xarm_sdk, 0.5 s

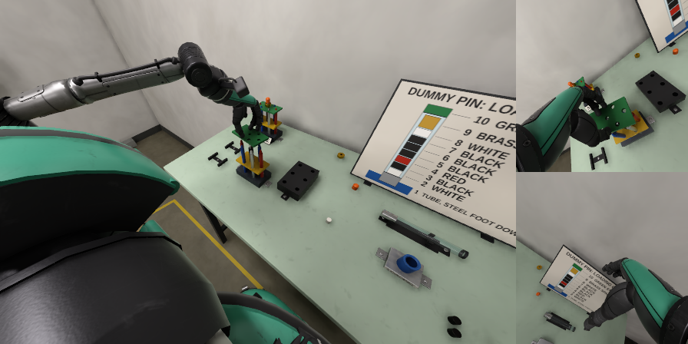R 565 -88 1314, 0 0 -100, 100 0 0, 96, tips 15 -12 123, 21 106 124, 4 106 125, -13 107 122, -28 104 102. L 418 361 1047, 0 0 -100, -100 4 0, 33, tips 12 -23 124, 25 -77 126, 6 -66 122, -10 -43 56, -22 -42 51. Base. Head 39 43. Camera 102 52 1338, 51 45 -73, 62 -78 -5
right.set_servo_cartesian([565.0, -88.0, 1313.6, -179.8, 0.0, 90.0])
right.set_gripper_position(850)
right.move_thumb(14.9, -12.0, 123.1)
right.move_index(21.1, 105.6, 124.2)
right.move_middle(3.9, 106.3, 125.3)
right.move_ring(-12.5, 106.7, 121.6)
right.move_little(-28.2, 104.4, 102.2)
left.set_servo_cartesian([418.3, 361.0, 1047.4, 179.9, -0.2, -92.6])
left.set_gripper_position(295)
left.move_thumb(12.4, -23.1, 123.8)
left.move_index(25.1, -76.8, 125.7)
left.move_middle(5.7, -66.1, 122.4)
left.move_ring(-10.1, -43.2, 55.9)
left.move_little(-22.1, -41.5, 50.7)
base.move(0.0, 0.0, 0.0)
head.move(38.7, 43.3)

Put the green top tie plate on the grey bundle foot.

right.set_servo_cartesian([563.7, -87.8, 1314.1, -179.8, 0.0, 90.0])
left.set_servo_cartesian([419.0, 360.2, 1045.1, 180.4, -0.2, -91.8])
left.set_gripper_position(162)
left.move_thumb(16.9, -40.3, 119.5)
left.move_index(22.8, -61.9, 122.7)
left.move_ring(-10.3, -43.4, 55.8)
left.move_little(-21.7, -41.5, 50.7)
base.move(0.1, 0.0, 0.0)
head.move(38.6, 43.2)
